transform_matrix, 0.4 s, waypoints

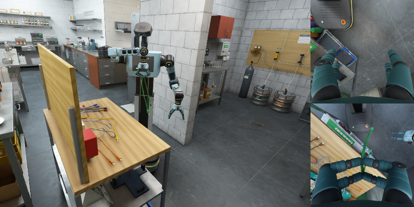R 293 26 1180, 0 0 -100, 7 100 0, 0, tips 19 -6 109, 19 7 109, -19 7 109, -19 -6 108. L 272 340 834, 0 0 -100, 0 100 0, 112, tips 19 66 131, 19 -66 131, -19 -66 131, -19 66 131. Base. Camera 1660 188 1540, -92 -3 -39, -6 100 5
right matrix: -0.998 0.070 0.000 0.293 0.070 0.998 0.000 0.026 0.000 0.000 -1.000 1.180; gripper: 0.000; thumb: 0.019 -0.006 0.109; index: 0.019 0.007 0.109; middle: -0.019 0.007 0.109; ring: -0.019 -0.006 0.108
left matrix: -1.000 0.000 -0.003 0.272 0.000 1.000 0.002 0.340 0.003 0.002 -1.000 0.834; gripper: 0.112; thumb: 0.019 0.066 0.131; index: 0.019 -0.066 0.131; middle: -0.019 -0.066 0.131; ring: -0.019 0.066 0.131
base: 0.000 0.000 0.000

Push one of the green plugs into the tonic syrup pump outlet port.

right matrix: -0.998 0.070 0.001 0.293 0.070 0.998 0.000 0.026 -0.001 0.000 -1.000 1.180; thumb: 0.019 0.009 0.095; index: 0.019 -0.014 0.086; middle: -0.019 -0.013 0.087; ring: -0.019 0.014 0.087
